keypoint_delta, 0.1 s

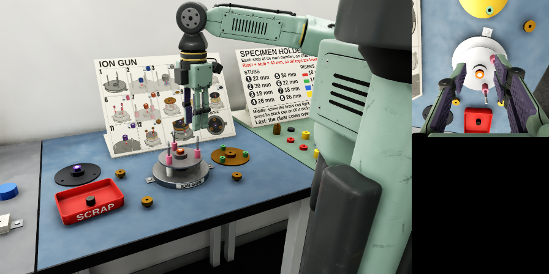R -28 271 727, 0 100 0, 61 0 -79, 41. Base. Camera 418, 0 40 92, 100 -1 0

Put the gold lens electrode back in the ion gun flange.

R546503533502500502496500497 B500500500
